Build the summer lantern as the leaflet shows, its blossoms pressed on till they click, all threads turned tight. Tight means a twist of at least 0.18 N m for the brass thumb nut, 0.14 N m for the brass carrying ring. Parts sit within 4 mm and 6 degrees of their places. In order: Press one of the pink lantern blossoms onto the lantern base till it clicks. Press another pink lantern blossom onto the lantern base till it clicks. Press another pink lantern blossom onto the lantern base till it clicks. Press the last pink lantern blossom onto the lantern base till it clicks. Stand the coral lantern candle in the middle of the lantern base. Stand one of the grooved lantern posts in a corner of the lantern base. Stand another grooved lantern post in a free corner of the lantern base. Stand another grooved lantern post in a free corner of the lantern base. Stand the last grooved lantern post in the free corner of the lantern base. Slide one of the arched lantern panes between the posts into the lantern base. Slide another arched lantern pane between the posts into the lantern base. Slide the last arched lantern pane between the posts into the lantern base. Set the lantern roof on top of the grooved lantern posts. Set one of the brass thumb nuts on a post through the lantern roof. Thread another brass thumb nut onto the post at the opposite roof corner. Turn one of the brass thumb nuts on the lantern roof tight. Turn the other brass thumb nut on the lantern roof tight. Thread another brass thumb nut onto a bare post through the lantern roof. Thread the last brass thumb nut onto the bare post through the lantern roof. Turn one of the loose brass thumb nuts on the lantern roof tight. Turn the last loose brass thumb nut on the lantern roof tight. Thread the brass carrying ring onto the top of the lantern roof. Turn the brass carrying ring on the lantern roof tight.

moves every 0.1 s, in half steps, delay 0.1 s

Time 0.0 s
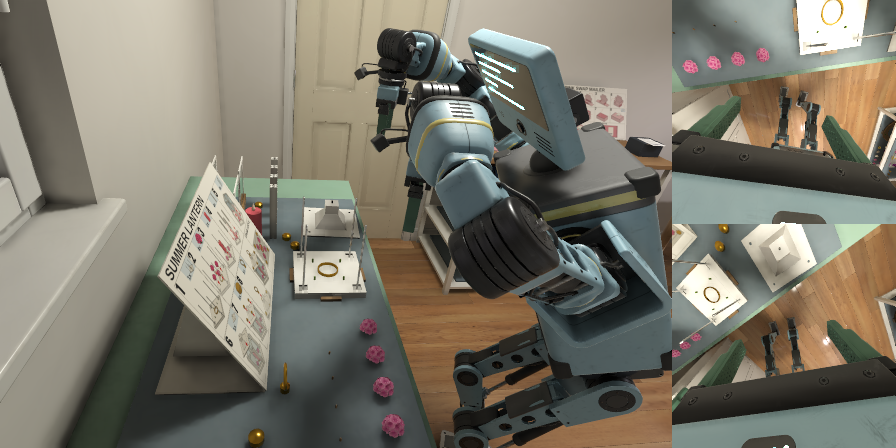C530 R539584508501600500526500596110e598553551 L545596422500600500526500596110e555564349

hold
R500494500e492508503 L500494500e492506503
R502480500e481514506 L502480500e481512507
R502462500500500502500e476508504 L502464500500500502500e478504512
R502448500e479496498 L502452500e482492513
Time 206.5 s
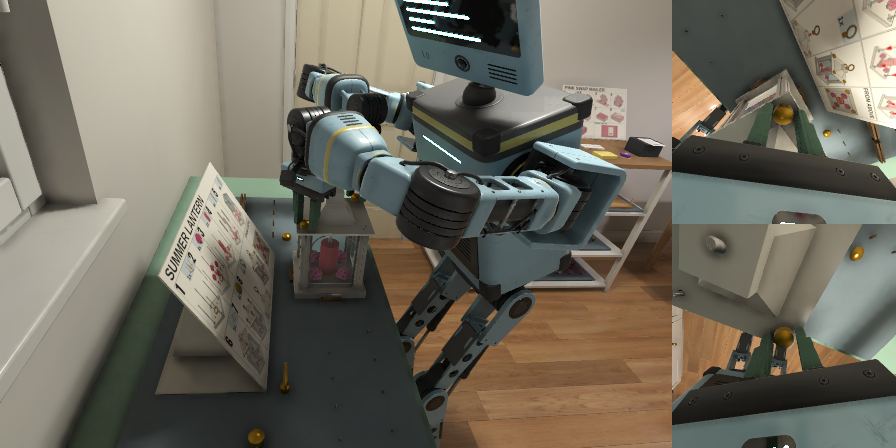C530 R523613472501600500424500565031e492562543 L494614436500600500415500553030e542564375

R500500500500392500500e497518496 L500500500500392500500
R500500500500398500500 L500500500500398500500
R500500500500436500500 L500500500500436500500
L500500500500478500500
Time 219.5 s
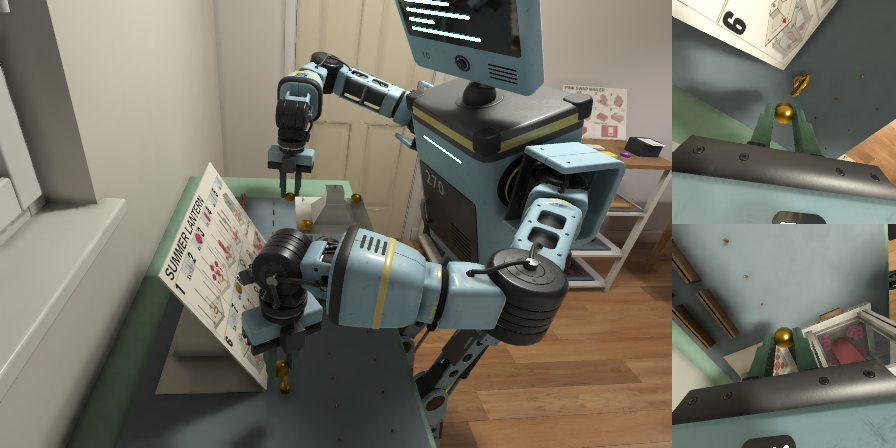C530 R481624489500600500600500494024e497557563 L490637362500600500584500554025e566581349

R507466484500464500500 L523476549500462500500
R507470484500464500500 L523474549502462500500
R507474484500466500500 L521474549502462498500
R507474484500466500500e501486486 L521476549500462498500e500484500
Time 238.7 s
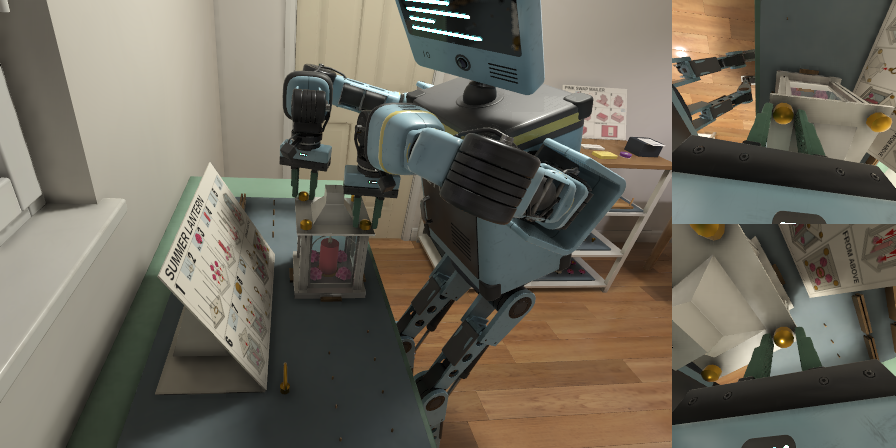C530 R491613468500600500402500520026e493562545 L526614439500600501400500504025e553549367

R500500500500606498500 L498500500500604500500e495518495
R500500500500608498500 L498500500500610502500
R500500500500608500500e504482499 L498500500500610502500
R498500500500610500500 L498500500500610500500
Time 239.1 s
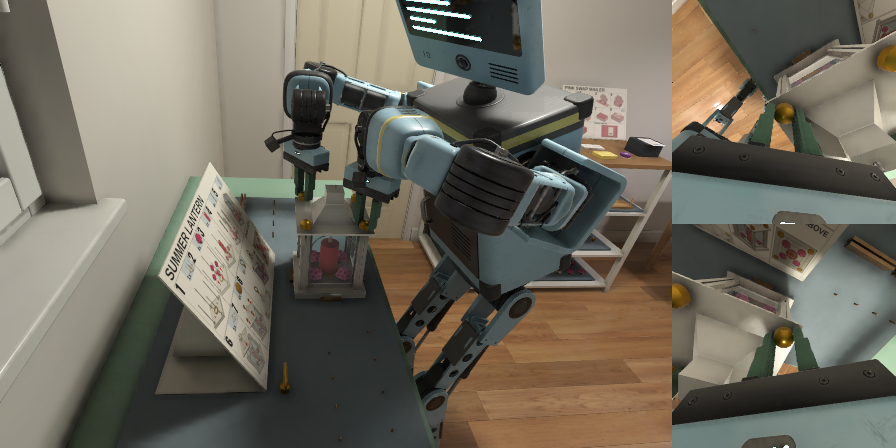C530 R491613468500600500441500580025e493561545 L526614439500600500428500569024e552554367

R498498500500610500500 L498500500500610500500
R498498500500610500500e504482501 L498500500500610500500e496516499
R498498500498610500500 L498500500500608500500
R498498500498610500500 L498500500500608500500
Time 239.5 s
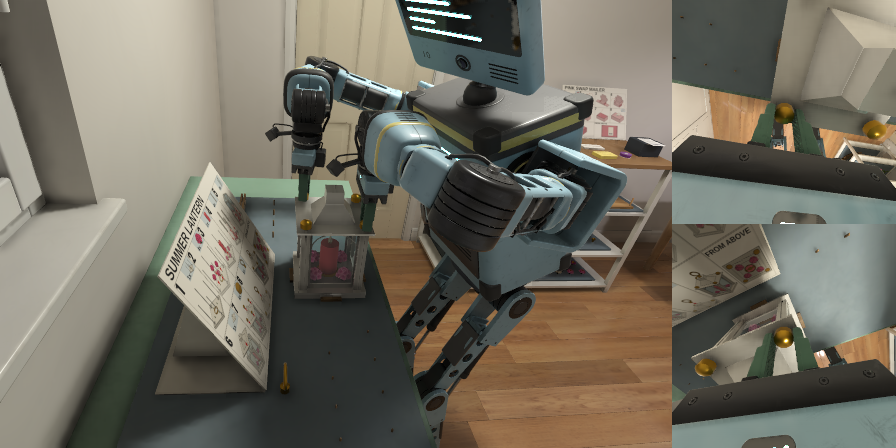C530 R491613468500600500530500596025e494556545 L526614439500600500513500599024e550559366

R498498502500610500500e506480501 L498500500500610500500e496516499
R498498502500608500500 L498498502502610500500
R498498502500610500500 L498498502502610500500
R498498502500610500500e508478499 L498498502500610500500e496516499
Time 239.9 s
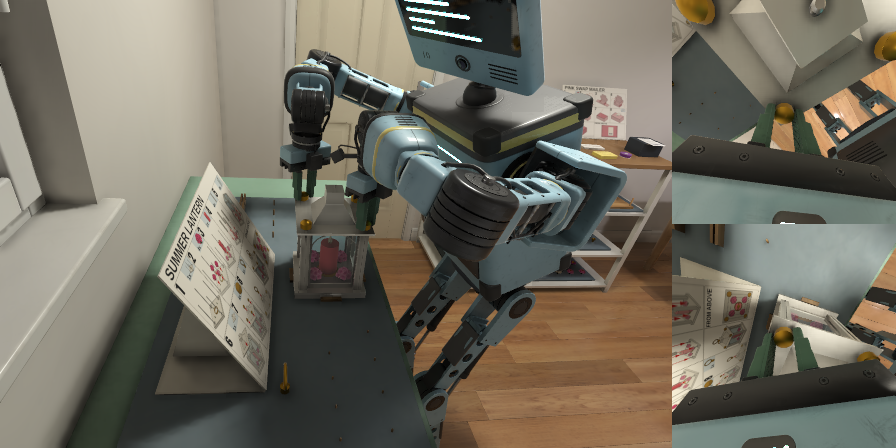C530 R491613468500600500585500552025e495553545 L526614439500600500575499566024e549562366

R498498502500610500500 L498498502500610502500
R500498502500610500500 L498498502500610502500
R500498502500610500500e510476498 L498498502500610500500e498512498
R500498502500608500500 L498498502500608500500
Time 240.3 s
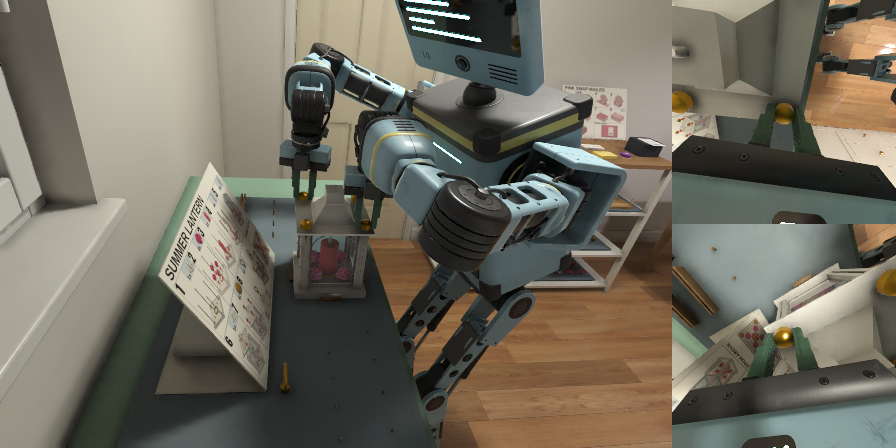C530 R490614468500600500596500471025e496549545 L526614439500600500599500488024e548567366

R500498502500608500500 L498498502502608500500
R500498502500610500500e511474496 L500498502502610500500e498512500
R500498502500610500500 L500498502500610502500
R500498502498610500500 L500498502500610502500
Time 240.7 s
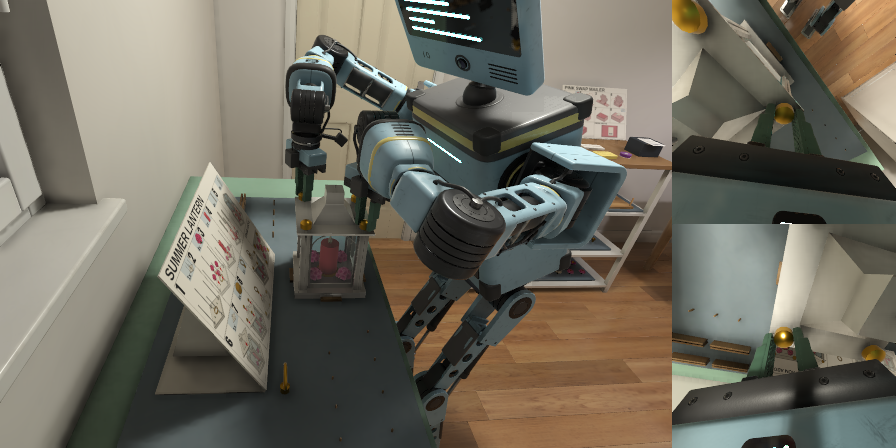C530 R490614468500600500544500410025e498544544 L526614439501600501559500419024e548570366

R500498502498610500500e513474494 L500498502500610500500
R500498502500608500500 L500498500502608500500e500510500
R500498500500608500500 L500498500502608500500
R500498500500610500500 L500498500500610500500
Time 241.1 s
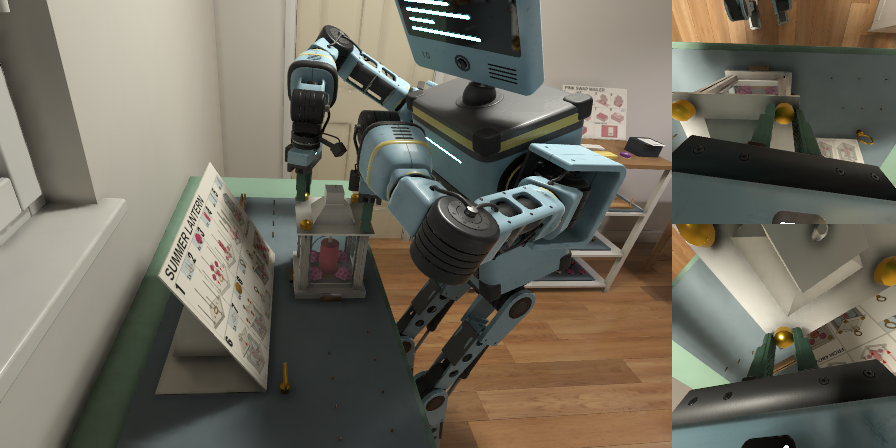C530 R490614468500600500463500407025e501538542 L526614439500600501480501402024e547573366

R500498500498610500500e520468488 L500498500500610500500e498510502
R500498500498602500500 L500498500500602500500
R500498500500562500500 L500498500500562500500
R500498500500522500500 L500498500500522500500
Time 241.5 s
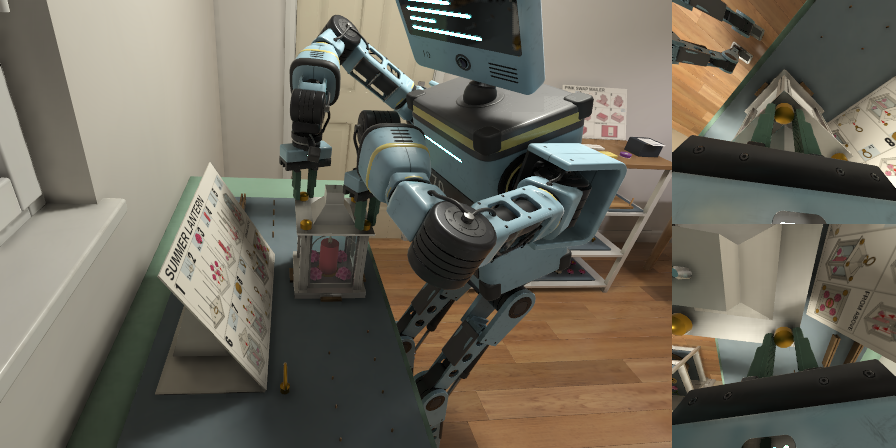C530 R491614468500600500407500463025e505532539 L526614440500600500415501447024e546575367

hold
hold
R500498500500454500510 L500498500500454500510
R500498500500406500506 L500498500500408500507
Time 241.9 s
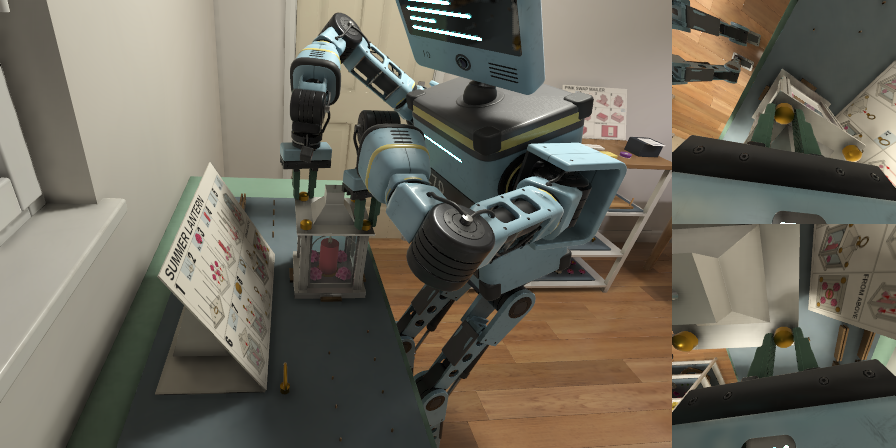C530 R491614468500600500404500472025e505531539 L526614440500600500410500455024e546576367

R500498500500390500500 L500500500500392500500e503482495
R500502500500392500500e484528513 L500502500500390500500
R500502500500392500500 L500500500500390500500
R500498500500390502500 L500498498500390500500
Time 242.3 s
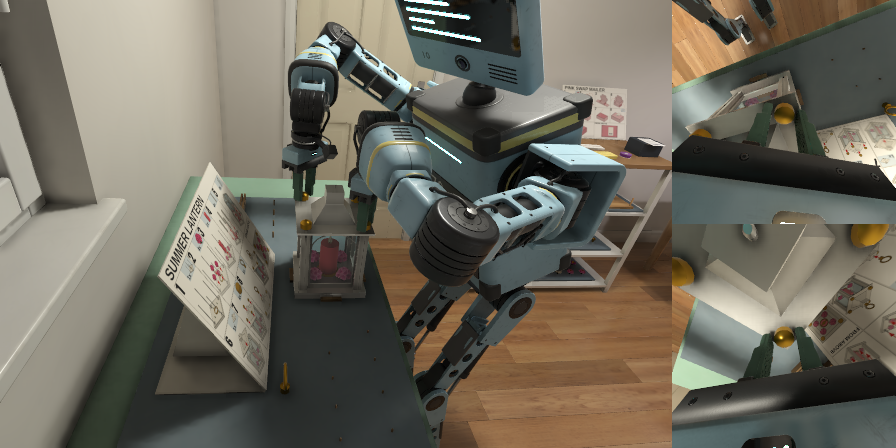C530 R490613468500600500459500409031e501539543 L526614440500600501476501403031e547572366

R500502500500390502500 L500500500500392500500
R500500500502390500500e489524504 L500500500500390500500
R500500500502392500500 L500500500500390498500
R500500500500392500500 L500500500500390498500e504480499
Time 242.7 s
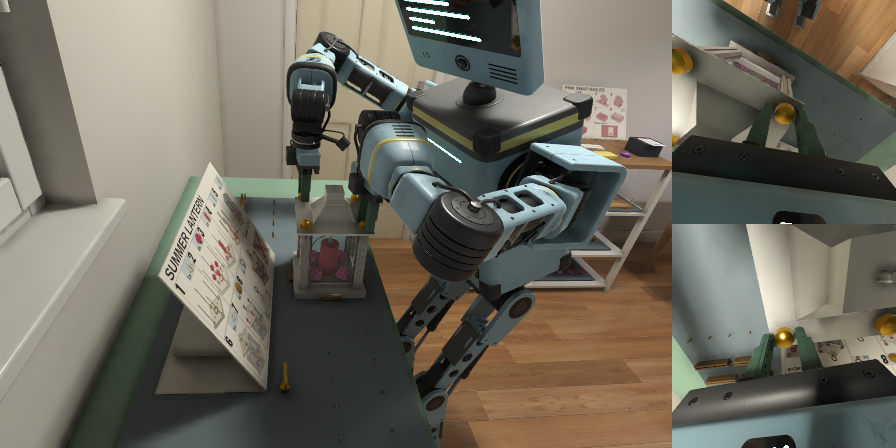C530 R491613468500600500530500405031e499543544 L526614440500600501546501411031e548570366

R500500500500390500500 L500500500500392500500
R500500500500390500500e492518503 L500500500500390500500
R500502500500392500500 L500500500500392500500
R500500500500390500500 L500498500500392500500
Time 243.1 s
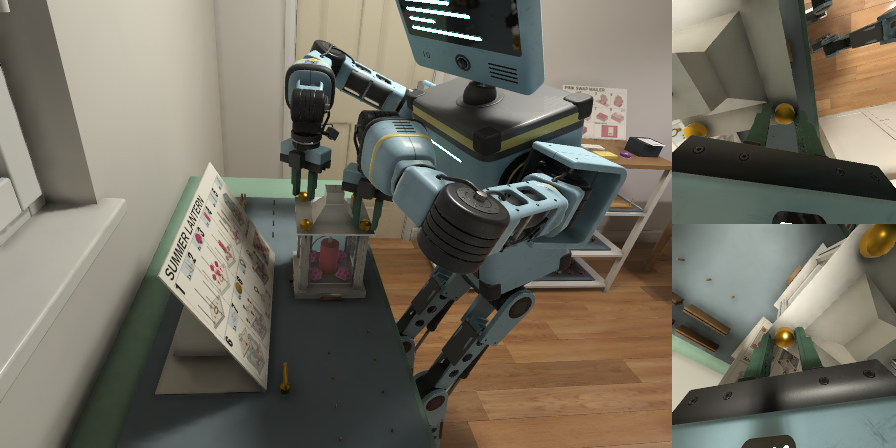C530 R490613468500600500591500458031e497548544 L526614439500600501597500474031e548567366

R500498500500390500500 L500498500500390500500e504478501
R500500500500392502500e496512501 L500500500500390498500
R500500500500392500500 L502500500500392498500
R500500500500392500500 L500500500500392500500
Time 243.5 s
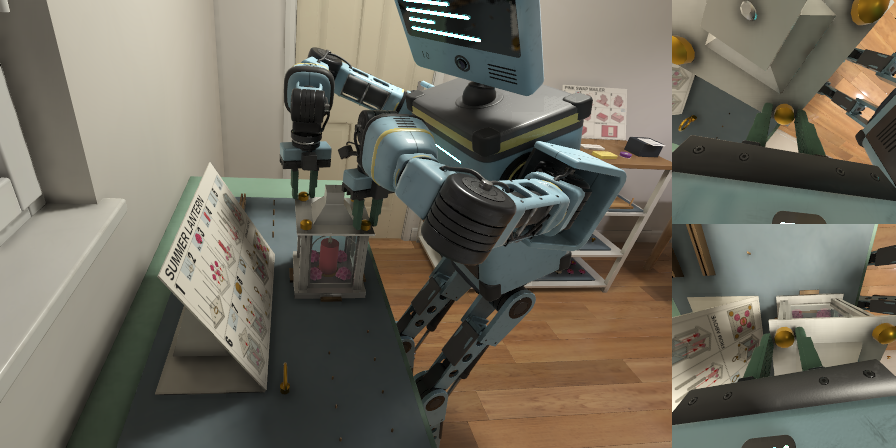C530 R490613468500600500592500539031e495553545 L526614439500600501584499554031e549563366

R500502500500392500500 L500502500500392500500
R500500500500390500500e496512501 L500498500500390500500e505480503
R500500500500390500500 L500500502500390500500
R500500500500392502500 L500500500500392500500
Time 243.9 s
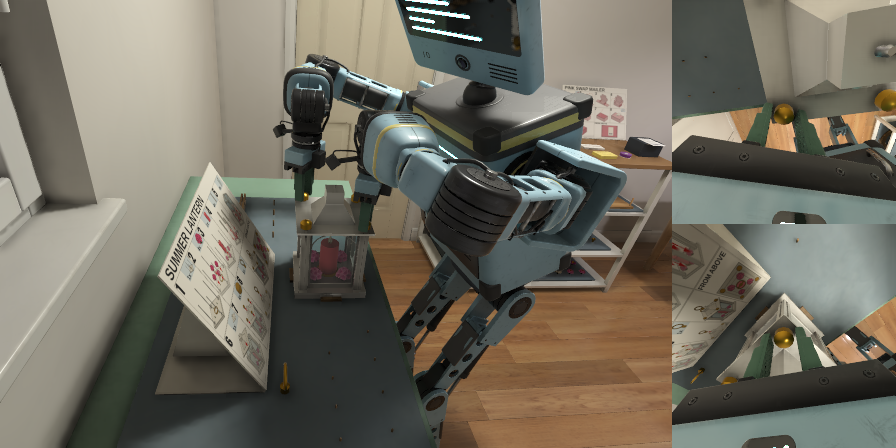C530 R490613468500600500534500594031e494556545 L526614439500600501517499599031e550559366

R500500500500390502500 L500500500500390500500e506478501
R500500500500390500500 L500498500500390500500
R500500500502392500500e498510498 L500500500500392500500
R500498500502392500500 L500500500500392500500
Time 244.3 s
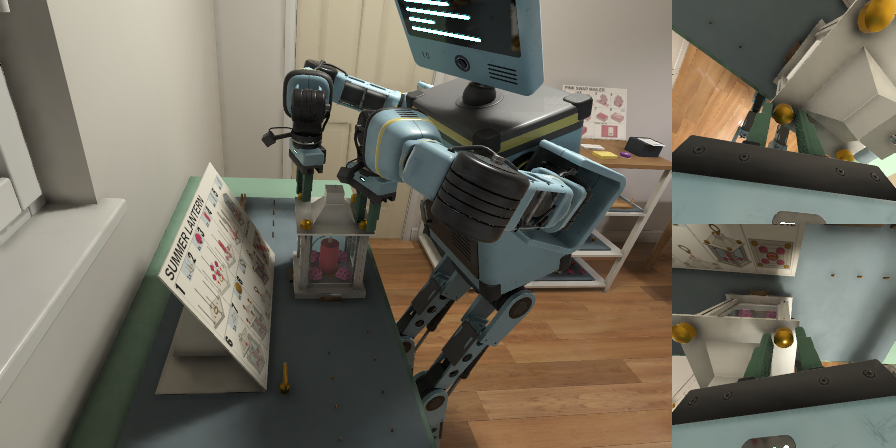C530 R490613468500600500445500583031e493561545 L526614439500600500431500572031e552554367

R502500500500390500500 L500500500500390500500
R500502500500398500500e498510500 L500500500502398500500e507478505
R498500500500436502500 L500500500500436500500
L500498500500478500500
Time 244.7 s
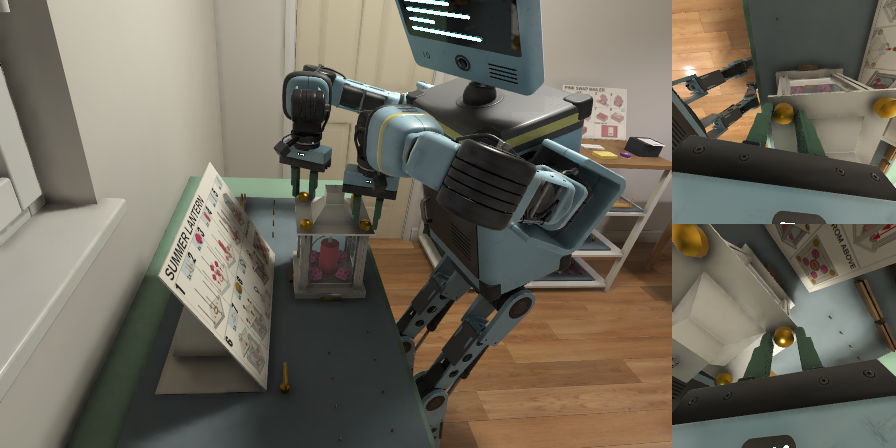C530 R490613468501600500404501528031e492563545 L526614439500600501401500511031e553550367

L500500500
hold
hold
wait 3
R500502500
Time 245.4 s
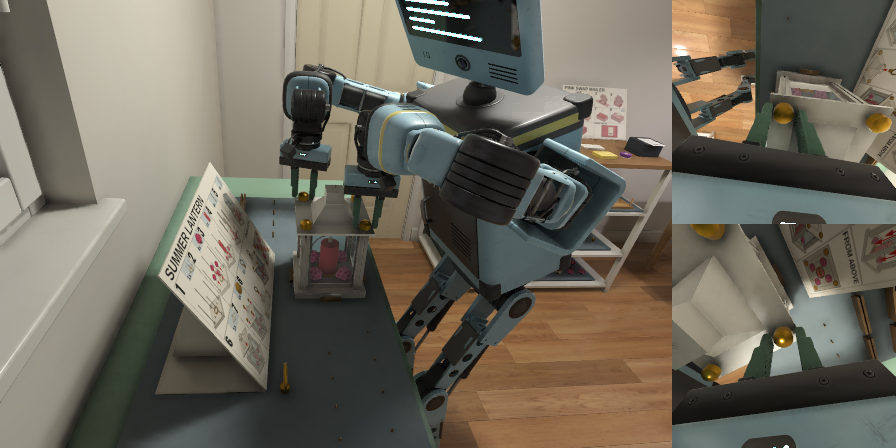C530 R490613468500600500402500518031e492563545 L526614439500600501400500501031e553550367

hold
hold
hold
R500500500500546500484 L500500500500546500483
R500500500500592500500 L500500500500592500500
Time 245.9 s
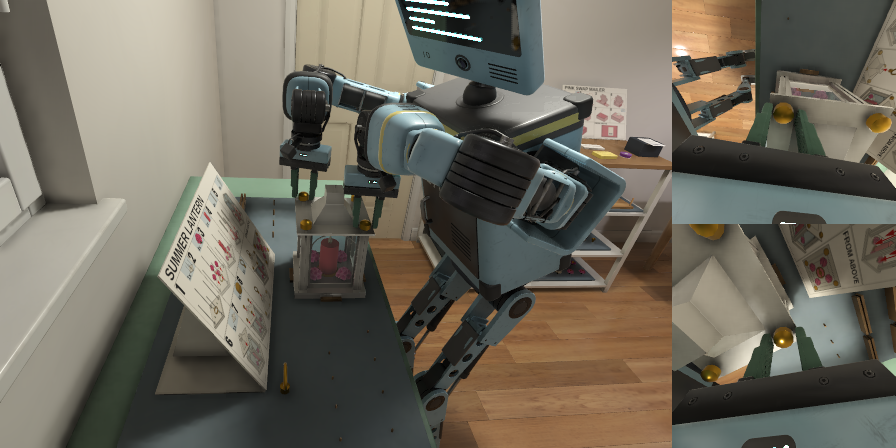C530 R490614468500600500402500518031e492563545 L526614439500600501400500501031e553550367

R500500500500606500500 L500500500500606500500e493520497
R500500500500608500500e504482501 L498500500500608500500
R498500500498610500500 L498500500500610502500
R498500500498610500500 L498500500500610502500
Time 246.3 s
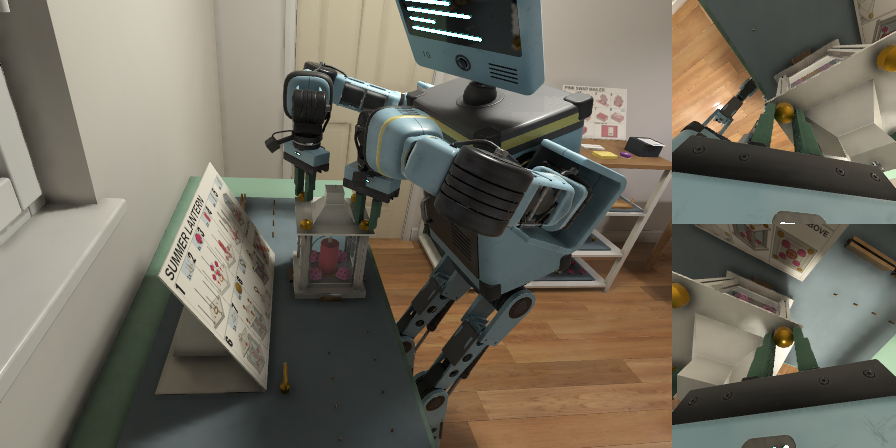C530 R491614468500600501440500580025e493560545 L526614439500600500427500569024e552554367

R498498500500610498500e504484501 L498500500500610500500e495520495
R498498500500610498500 L498500500500610500500
R498498500500610500500 L498500500500610500500
R498498502500610500500 L498500500500610500500e496516499
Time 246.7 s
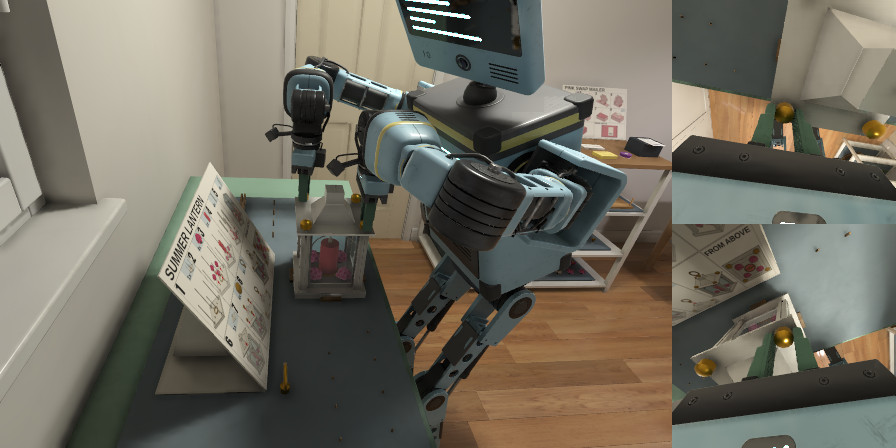C530 R491614468501600500519500598025e494557545 L526614439500600501502499600024e550559366

R498498502500608500500e506478501 L498500500500608500500
R498498502500608500500 L498500502500608500500
R498498502500610500500 L498500502500610500500
R498498502500610500500 L498500502500610500500e496516499
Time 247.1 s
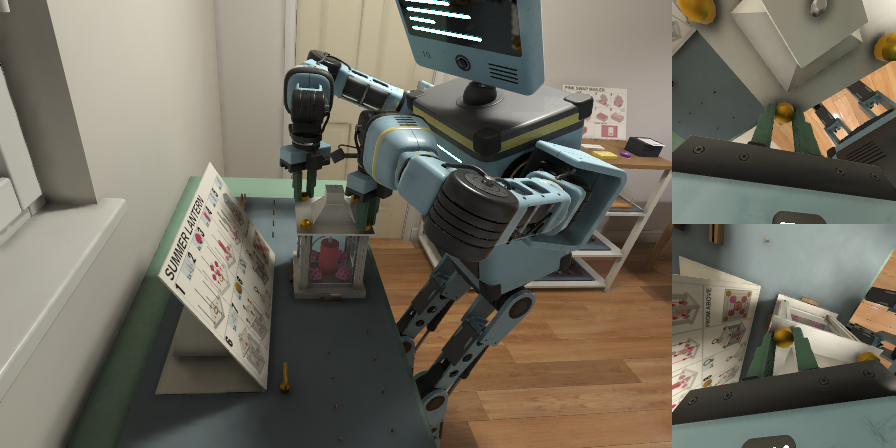C530 R491614468501600500585499552025e495554545 L526614439500600500575500566024e549563366

R498498502500610500500e508476501 L498500502502610500500
R498498502500610500500 L498500502502610500500
R500498502500610500500 L498500502500610500500
R500498502500610500500e509476496 L498500502500608502500e496512503
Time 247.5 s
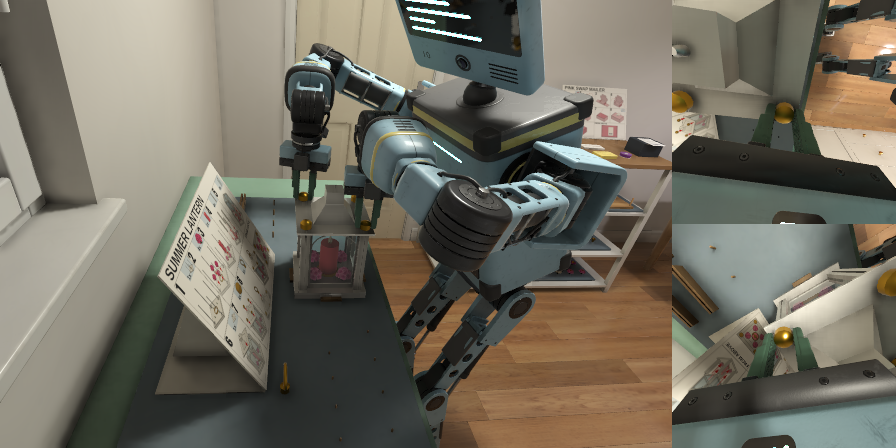C530 R490614468500600500596500472025e496550545 L526614439500600501599500489024e548566366

R500498502500608500500 L498500502502610502500
R500498502500608500500 L500500502502610500500
R500498502500610498500e511474494 L500500502500610500500e496512501
R500498502500610498500 L500500502500608502500
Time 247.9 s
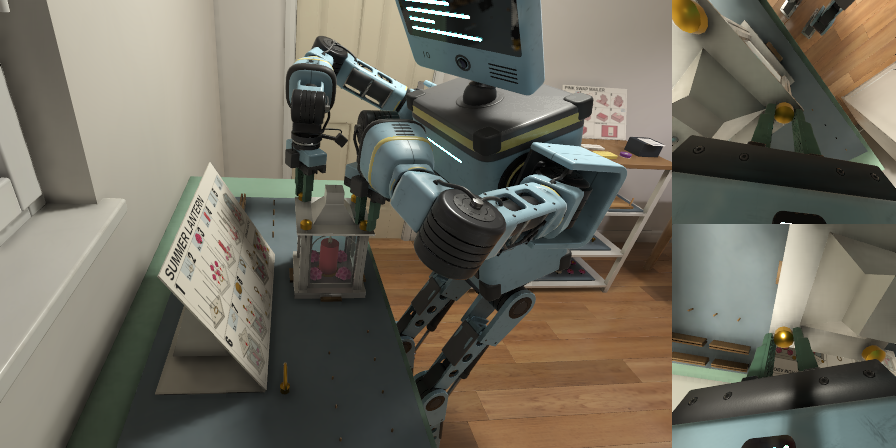C530 R490614468500600500544500410025e498545544 L526614439501600501559500419024e548570366

R500498502500610500500 L500500502500608502500
R500498502500608500500 L500500500500610500500e498512500
R502498502500608500500 L500500500500610500500
R500498500500610500500e518468487 L500500500500610500500
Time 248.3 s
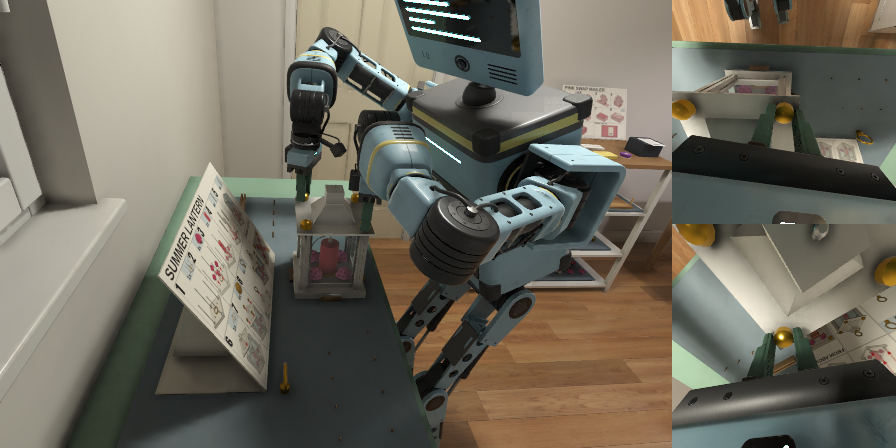C530 R490614468500600500464500407025e501539542 L526614439500600500480500402024e547573366

R500498500500610500500 L500500500500610500500
R500498500498602500500 L500500500500602500500e500508500
R500498500498562500500 L500500500500562500500
R500498500500522500500 L500500500500522500500
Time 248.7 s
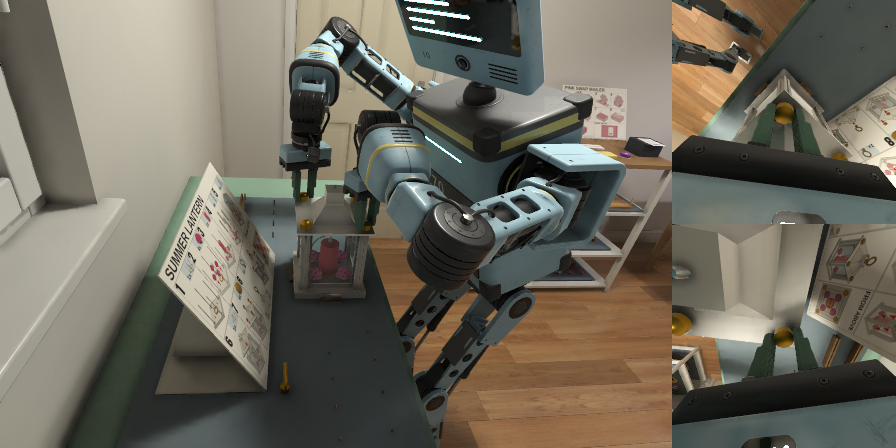C530 R490614468500600500407500462025e504533540 L526614440500600500415500447024e546575367

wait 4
R500496500
hold
hold
R500496498500454500510 L500500498500454500510
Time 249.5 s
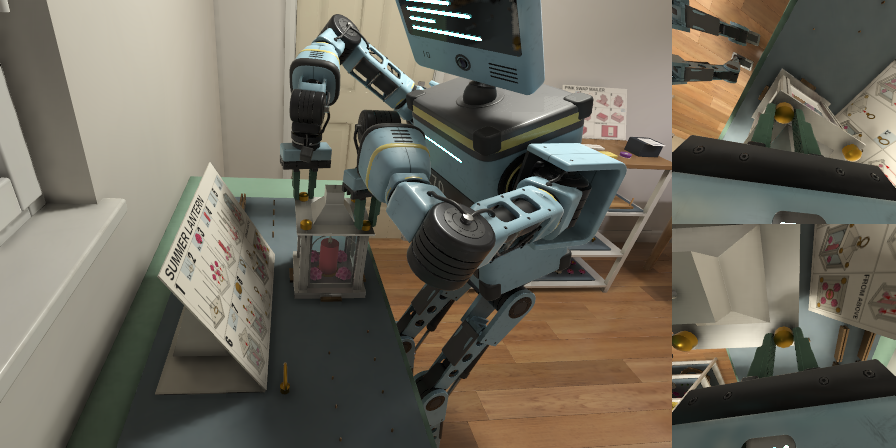C530 R491614468500600500404500472025e505532540 L526614440500600500410500456024e546576367

R500496498500408500506 L500500500500408500507e503482495
R500498500500392500500 L500500500500392500500e509460492
R500502502502390502500 L500500500500390500500
R500500500500390502500 L500498500500390500500e507474495
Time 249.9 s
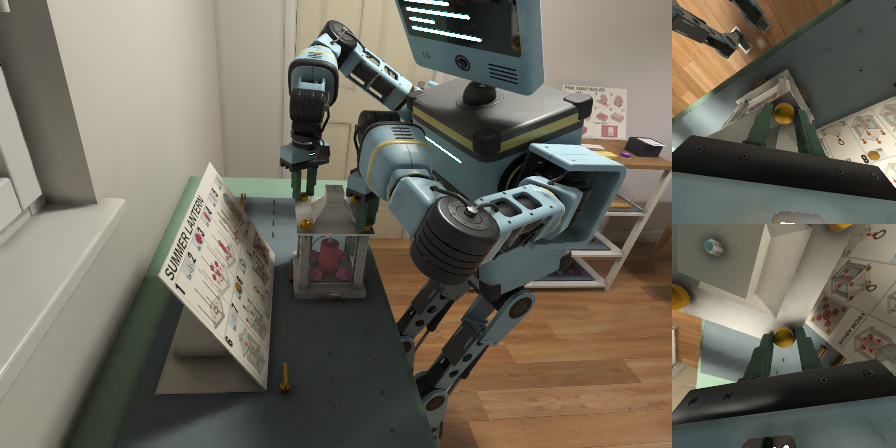C530 R490613468501600500433500426031e502537542 L526614439500600500446500416031e547571366

R502502500500390500500 L500500500502390500500
R500500500500390500500e489522508 L500498500500390500500
R500500500502392500500 L500500500500392500500
R500500500500392500500 L500500500500392500500
